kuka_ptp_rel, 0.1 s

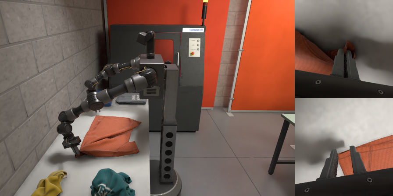R joints 77 15 -117 52 -67 15 47, 561 -245 47, -21 0 -98, -97 10 21, 26. L joints 72 13 -142 24 -62 45 23, 565 386 30, -29 0 -96, 96 0 -29, 3. Torso joints 856. Base. Camera 89 1522 934, -1 -92 -39, -100 1 1

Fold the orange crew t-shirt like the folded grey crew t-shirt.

R: PTP_REL {A1 -0.38, A2 2.14, A3 1.68, A4 6.22, A5 0.52, A6 -4.62, A7 4.85}
L: PTP_REL {A1 0.02, A2 0.01, A3 0.13, A4 0.06, A5 -0.10, A6 -0.14, A7 -0.04}
L: GRIP(0.2)
